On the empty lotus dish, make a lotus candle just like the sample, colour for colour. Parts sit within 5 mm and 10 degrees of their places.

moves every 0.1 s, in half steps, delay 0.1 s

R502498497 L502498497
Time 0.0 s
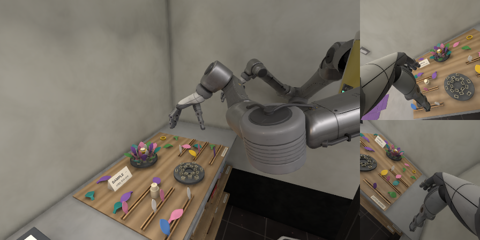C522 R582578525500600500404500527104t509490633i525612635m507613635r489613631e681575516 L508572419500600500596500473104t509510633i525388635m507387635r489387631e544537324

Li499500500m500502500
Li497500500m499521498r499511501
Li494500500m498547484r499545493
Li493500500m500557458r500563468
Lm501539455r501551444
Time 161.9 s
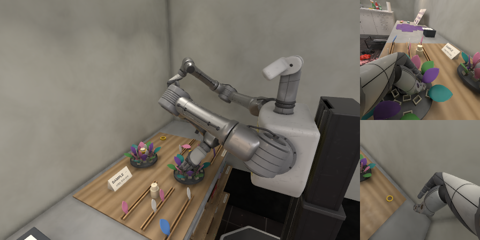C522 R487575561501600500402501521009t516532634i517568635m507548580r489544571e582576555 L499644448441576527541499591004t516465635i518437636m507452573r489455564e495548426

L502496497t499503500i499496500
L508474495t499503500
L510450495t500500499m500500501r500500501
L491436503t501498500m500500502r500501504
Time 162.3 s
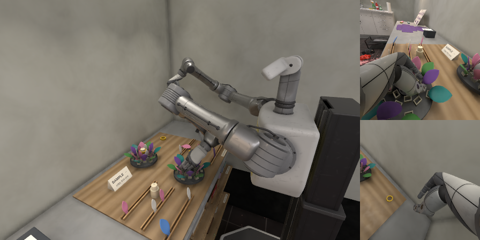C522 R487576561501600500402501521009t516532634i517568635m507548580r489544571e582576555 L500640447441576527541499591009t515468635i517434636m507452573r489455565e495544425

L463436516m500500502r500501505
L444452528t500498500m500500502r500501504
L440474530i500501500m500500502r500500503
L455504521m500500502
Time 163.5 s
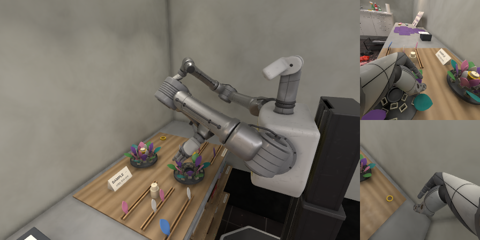C522 R487576561501600500402501521009t516532634i517568635m507548580r489544571e582576555 L491633452441576527541499591005t516465634i517434636m507453580r489456571e493539419

hold
R503498495 L501496498
R504506491500508500500 L492488502t500501500i500498500
R505518482502516501500 L484476502500498500500
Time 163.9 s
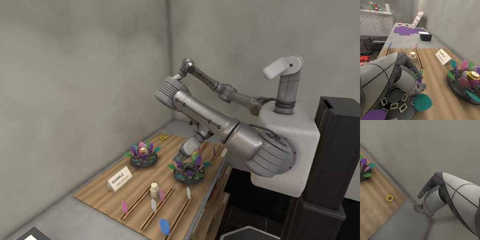C522 R488576561501600500403501523009t516532634i517568635m507548580r489544571e583576555 L491632452441576527541499591006t516465634i517434636m507453580r489456571e493538419

R507536467502530501500 L486458481497486493500t500501500
R512550456503544499500 L491446451493472488500i499499500
R515562445503556499500 L493452424492458483500e480460444
R513568439504560501500e493528496 L492464406490450479500e479462436
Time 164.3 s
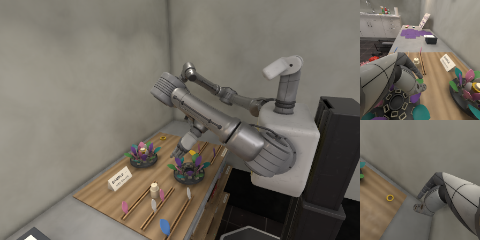C522 R490586553501600502413500550009t516532634i517569635m507548580r489544571e584583555 L488624444443581514524500597007t516466634i517433636m507453580r489456571e489531410

R514572438504562501500e492502497 L489472400492444476500e467478423
R516572439504564498500e483478496 L489476397493442474500
R514570438502562497500e476470494 L485476395494442472500
R513572439502562497500e458468487 L485478395496444473500
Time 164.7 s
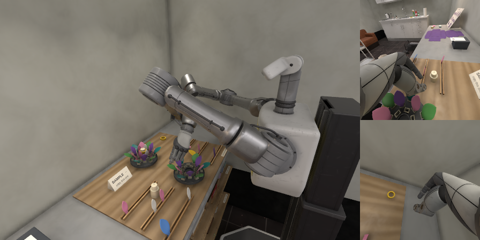C522 R493601541502600504444498582009t516532634i517569635m507548580r489544571e582581555 L487618422458590490485504599007t516466634i516433636m507453580r489456571e481528391

R515572441502562497500e450472482 L485476395500444474500
R515570441502562497500 L486478393503442473500
R515568441502562497500 L487476391505442474500
R514572438503564495500e428418460 L487478391505444474500
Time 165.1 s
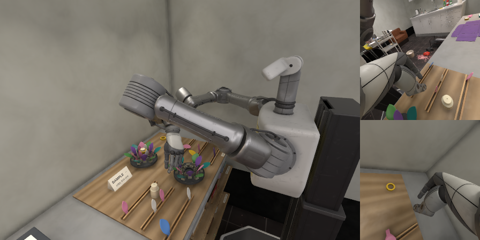C522 R496617529505600504485497599009t516532634i517569635m507548580r489544571e572574550 L485614401482596480448508585007t516466634i516433636m507453580r489456571e476529361

R515568441503564495500e425430453 L487478391509444475500e508514350
R516566443501562496500e424458448 L487478391513444477500
R516566446499558494500e430478450 L489480397513448480500
R515562452501554496500e438486452 L491482408512454482500
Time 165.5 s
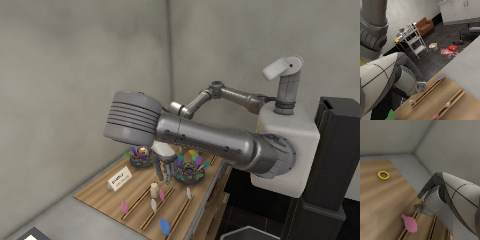C522 R499632517509600503528495596009t516532634i517569635m507548580r489544571e558564541 L483610379505599487421512560007t516466634i516433636m507453580r489456571e480532329

R509548468499538497500e455488463 L495486435509466487500e528526410
R505534482498522499500e471488474 L497490460504478493500
R503516495e485492486 L501494484501490498500
R503504499e494496494 L502496497
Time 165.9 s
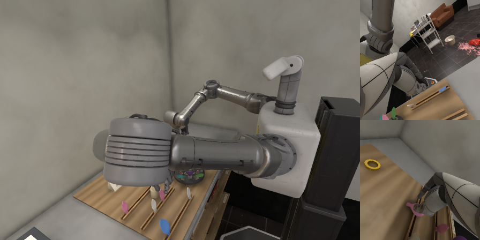C522 R500640512510599501546494589009t516532634i517569635m507548580r489544571e551561535 L482608369513599494412515546007t516466634i516433636m507453580r489456571e486536315

hold
hold
R503498499 L503498499
hold
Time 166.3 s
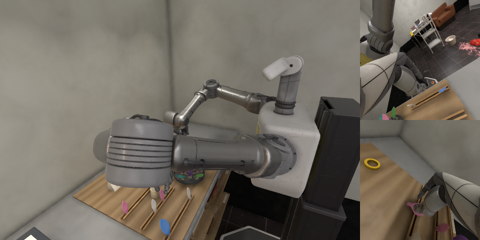C522 R500640512510599501546495589009t516532634i517569635m507548580r489544571e551561535 L482608369513599493412515546007t516466634i516433636m507453580r489456571e486536314

R503498502 L505496503
R504500505
hold
hold
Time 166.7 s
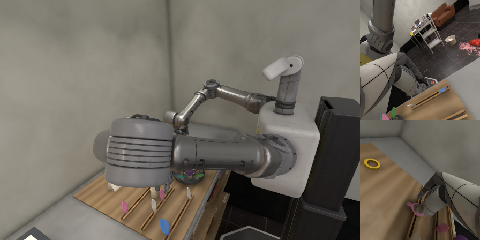C522 R500640513510599501546495589009t516532634i517569635m507548580r489544571e552561535 L482607369513599493412515546007t516466634i516433636m507453580r489456571e486536314

hold
R503518499e491498492
R504538501e485496486
R503546499e482498484
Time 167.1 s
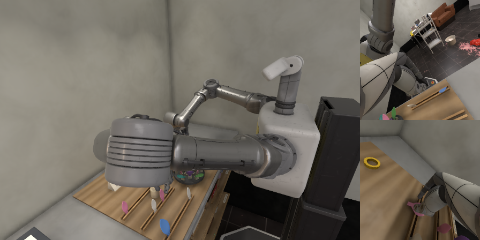C522 R500644513510599501546494589009t516532634i517569635m507548580r489544571e550560534 L482608369513599493412515546007t516466634i516433636m507453580r489456571e486536315

R502540501e482498484
R502526501e489502491
R504516501e493504493
Re497506498 L504498501
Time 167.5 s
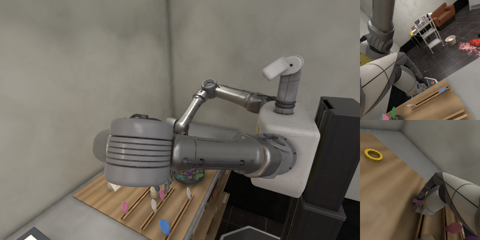C522 R500651513511599501546494589009t516532634i517569635m507548580r489544571e548560532 L482608369513599493412515546007t516466634i516433636m507453580r489456571e486536315

hold
R502498501
hold
hold
hold
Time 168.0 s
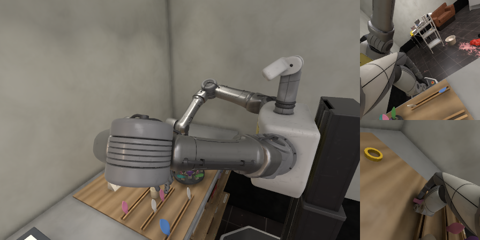C522 R500651513510599501546495589009t516532634i517569635m507548580r489544571e548560532 L482608369513599493412515546007t516466634i516433636m507453580r489456571e486536314

Rt501504500i500498500
Rt501505500i500497500
Rt501505500i500497500
Rt501505500i500496500
Rt501504500
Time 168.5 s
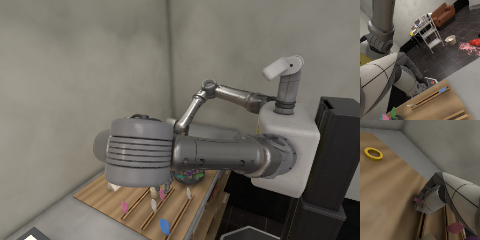C522 R500651513510599501546495589002t516538634i517565635m507547580r489544571e548560532 L482608369513599493412515546007t516466634i516433636m507453580r489456571e486536314

Rt501505500i501496500
Rt500503499i500497499r500500499
Rt500504498i501496498m500500497r500500497
Rt501507498i501493498
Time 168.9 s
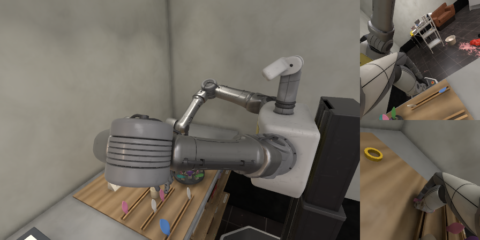C522 R500651513510599501546495589001t517539635i517564635m507548579r489544570e548560532 L482608369513599493412515546007t516466634i516433636m507453580r489456571e486536314

Rt501507498m500500496r500500497
R503492499m500500497r500500497
R503482499t501506498m500500497r500500497e497480493
R503462495498496499500m500500497r500501498e497454486
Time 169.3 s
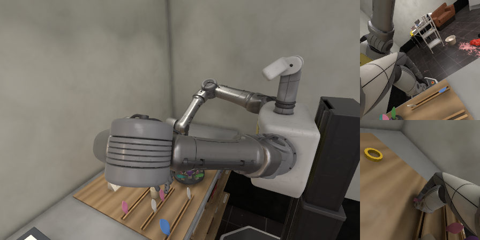C522 R500649513510599501546495589000t517540634i517564636m507548575r489544566e548558532 L482608369513599493412515546007t516466634i516433636m507453580r489456571e486536314

R503440485496486495500m500500497r500501498e499434480
R504434472495472490500t501507498e495428471
R504444457495458482500e488438463
R504462450494448477500
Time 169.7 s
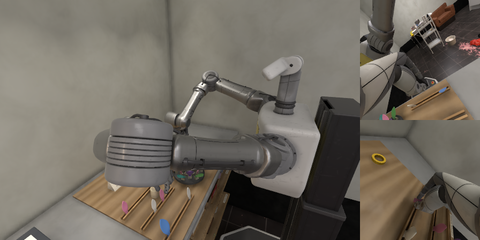C522 R501638507517599500528495596000t517540634i517564636m507548572r489545564e547544526 L483608369513599493412515546007t516466634i516433636m507453580r489456571e486536314

R505476446495444475500
R506486444496444476500
R507492442499444476500
R508494441502444475500
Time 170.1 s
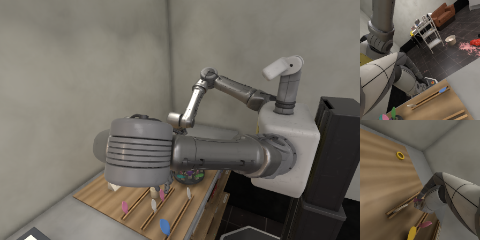C522 R502634496533594509487495599000t517540634i517564636m507548572r489545564e543541520 L482608369513599493412515546007t516466634i516433636m507453580r489456571e486536315

R506496439504444476500e468480443
R506498439505444477500e467468430
R509500439509444479500e467480433
R511500440510444480500e471494443
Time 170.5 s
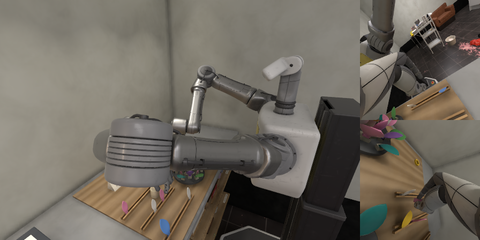C522 R504634484541587529448496585000t517540634i517564636m507548572r489545564e537537507 L482608369513599493412515546007t516466634i516433636m507453580r489456571e486536315

R509502442513444480500e471500443
R511502440515444481500
R512502438517444485500
R513502439519446486500e475498429
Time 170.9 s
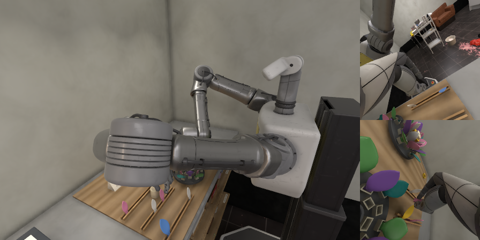C522 R505634472535576554418497557000t517540634i517564636m507548572r489545564e531536494 L482608369513599493412515546007t516466634i516433636m507453580r489456571e486536315

R515504441519444489500e481478404
R515506441521444490500e485478399
R515506441522444493500e487494410
R515510448520450494500
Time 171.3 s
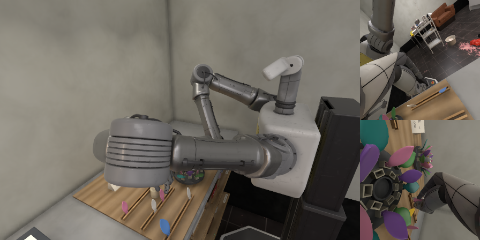C522 R507635460514564576402498520000t517540634i517564636m507548572r489545564e528533475 L483608369513599493412515546007t516466634i516433636m507453580r489456571e486536315

R514518457518456498500
R511524469513468499500e483536465
R507524483507482500500e484538487
R504518493
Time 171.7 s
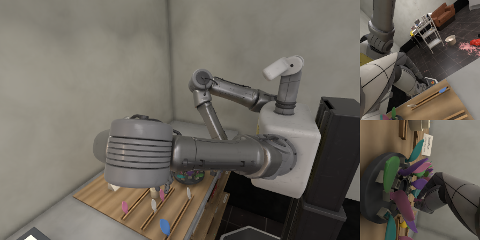C522 R508639454496556583400499496000t517540634i517564636m507548572r489545564e525539466 L482608369513599493412515546007t516466634i516433636m507453580r489456571e486536315

R503508499500498500500
hold
hold
hold
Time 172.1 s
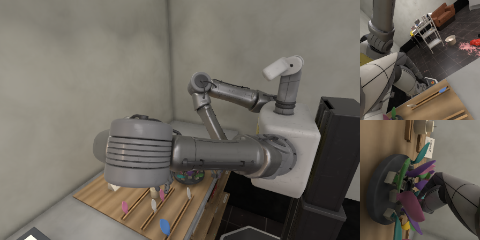C522 R508640453495556583400499495000t517540634i517564636m507548572r489545564e524540466 L483608369513599493412515546007t516466634i516433636m507453580r489456571e486536315

R504506501503500502500e494516498
R507512500505500503500e489532498
R507516500
R504514501502500501500
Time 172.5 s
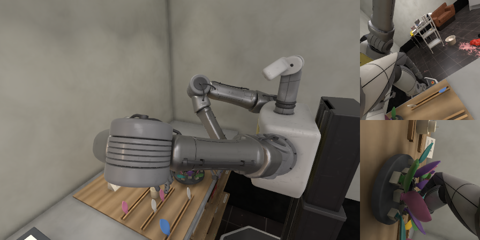C522 R509642453494554584400498495000t517540634i517564636m507548572r489545564e523544465 L482608369513599493412515546007t516466634i516433636m507453580r489456571e486535315

R502512501
R503510499
R503506499
Rt501506499i501493498r500501499
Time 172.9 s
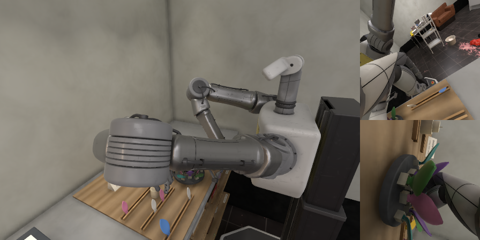C522 R508644453494553585400498495000t517540634i517564636m507548572r489545564e522547464 L482608369513599493412515546007t516466634i516433636m507453580r489456571e486536315

Rt501505499
Rt501504499i501494498r500500501
Rt500503499i500496499
Rt500501500i500499500r500499500
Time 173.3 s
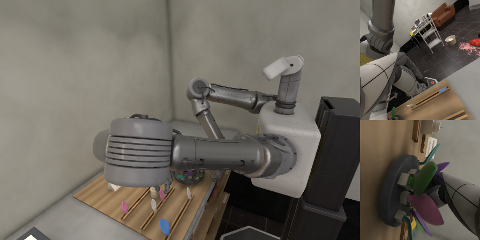C522 R508644453494553584400498495000t517539635i517564636m507548572r489545564e522547464 L482608369513599493412515546007t516466634i516433636m507453580r489456571e486536315

R503500502497500501500t500501500i500501500r500500499
Rt500499500
R503500502502500501500i500501500
Rt500499500i500501500
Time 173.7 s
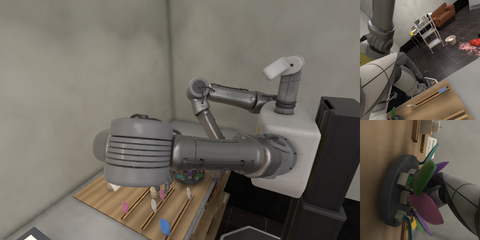C522 R509644454494554584400498495002t516538635i517566636m507548572r489545564e522547465 L483608369513599493412515546007t516466634i516433636m507453580r489456571e486536315

Rt500497500i500503500
hold
R503496499
R501474491m500500501r500500501
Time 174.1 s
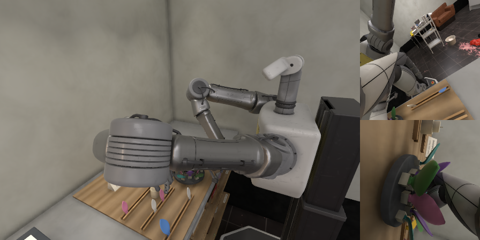C522 R509644453494553585400498495006t516536635i517568636m507548572r489545564e522547464 L482608369513599493412515546007t516466634i516433636m507453580r489456571e486536315

R499450487t500499500i500498500m500500502r500499504
R499436509r500499506
R500436540m500500502r500499505
R501452565m499500502r500500503
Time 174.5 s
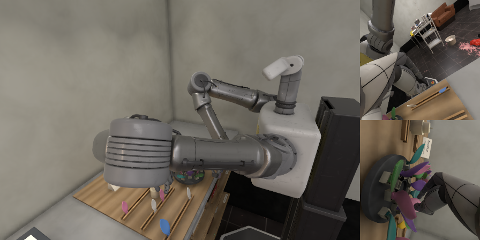C522 R508633455494553584400497494006t516535635i517567636m507548574r489544569e525537469 L482608369513599493412515546007t516466634i516433636m507453580r489456571e486536315

R500474569m499500502r500500502
R499504552m500500502
R501522527m500500502
R503520492m500500502e491518485
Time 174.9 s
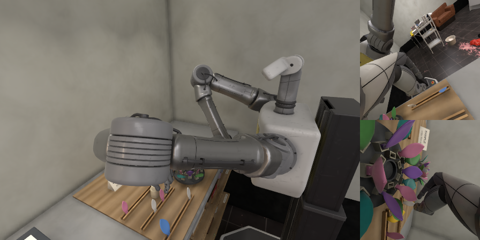C522 R507632466494553584400498494006t516535635i517566636m507548577r489544571e527535478 L482608369513599493412515546007t516466634i516433636m507453580r489456571e486536315

R504508469m500500502
R504498472m500500502
Rm500500502
hold
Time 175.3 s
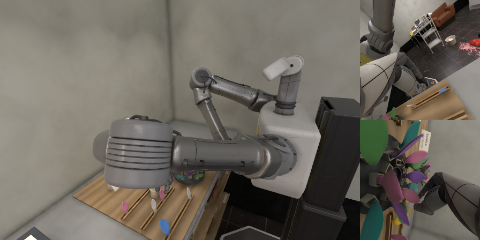C522 R508633461494553585400497495006t516535635i517566636m507547579r489544571e526536474 L483608369513599493412515546007t516466634i516433636m507453580r489456571e486536315

hold
hold
hold
R502490511t500499500i500501500 L501504510501500498500
